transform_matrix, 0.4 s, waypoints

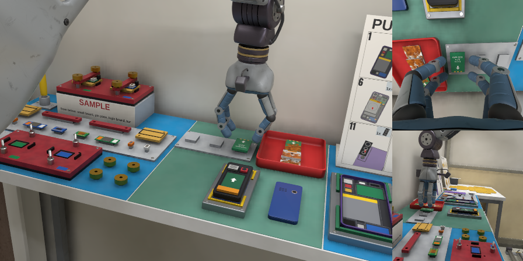R 915 -161 50, 0 0 -100, 1 100 0, 42, tips 18 -29 147, 18 29 147, -18 29 147, -18 -29 147. Camera 141 -288 391, 87 26 -41, 31 -95 6
matrix: -1.000 0.005 -0.005 0.915 0.005 1.000 -0.003 -0.161 0.005 -0.003 -1.000 0.050; gripper: 0.042; thumb: 0.018 -0.029 0.147; index: 0.018 0.029 0.147; middle: -0.018 0.029 0.147; ring: -0.018 -0.029 0.147

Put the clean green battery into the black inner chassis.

matrix: -1.000 -0.010 0.000 0.915 -0.010 1.000 -0.002 -0.161 0.000 -0.002 -1.000 0.049; gripper: 0.043; thumb: 0.018 -0.030 0.146; index: 0.018 0.030 0.147; middle: -0.018 0.030 0.147
